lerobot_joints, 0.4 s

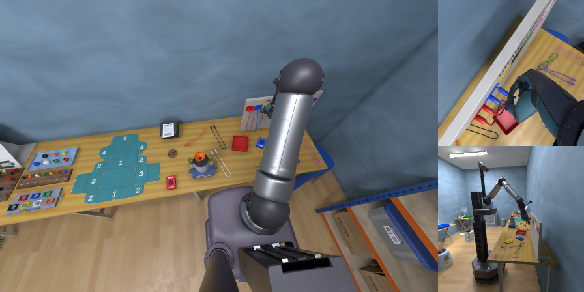R joints 19 50 -10 82 28 35 43, 624 -184 223, 22 61 -76, 22 -79 -57, 0, tips 18 38 107, 19 50 108, 7 46 62, -10 44 56, -22 42 51. Torso joints 791. Base. Camera 10 146 901, 51 -5 -86, -10 -99 0
{"j1.pos": 18.6, "j2.pos": 49.7, "j3.pos": -9.7, "j4.pos": 82.5, "j5.pos": 27.5, "j6.pos": 34.8, "j7.pos": 42.9, "grip.pos": 0, "thumb_x.pos": 18.0, "thumb_y.pos": 38.4, "thumb_z.pos": 106.6, "index_x.pos": 19.4, "index_y.pos": 50.4, "index_z.pos": 107.9, "middle_x.pos": 6.8, "middle_y.pos": 45.7, "middle_z.pos": 62.5, "ring_x.pos": -9.8, "ring_y.pos": 43.5, "ring_z.pos": 55.9, "little_x.pos": -21.8, "little_y.pos": 42.2, "little_z.pos": 50.7, "t1.pos": 791.0, "forward.pos": 0.0, "left.pos": 0.0, "turn_left.pos": 0.0}

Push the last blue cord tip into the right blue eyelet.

{"j1.pos": 15.2, "j2.pos": 52.0, "j3.pos": -12.8, "j4.pos": 77.9, "j5.pos": 26.3, "j6.pos": 38.0, "j7.pos": 49.0, "grip.pos": 0, "thumb_x.pos": 20.9, "thumb_y.pos": 61.4, "thumb_z.pos": 90.6, "index_x.pos": 24.4, "index_y.pos": 29.4, "index_z.pos": 90.9, "middle_x.pos": 6.8, "middle_y.pos": 45.7, "middle_z.pos": 62.6, "ring_x.pos": -9.9, "ring_y.pos": 43.5, "ring_z.pos": 55.8, "little_x.pos": -21.5, "little_y.pos": 42.2, "little_z.pos": 50.8, "t1.pos": 791.0, "forward.pos": -0.2, "left.pos": 0.0, "turn_left.pos": 0.0}
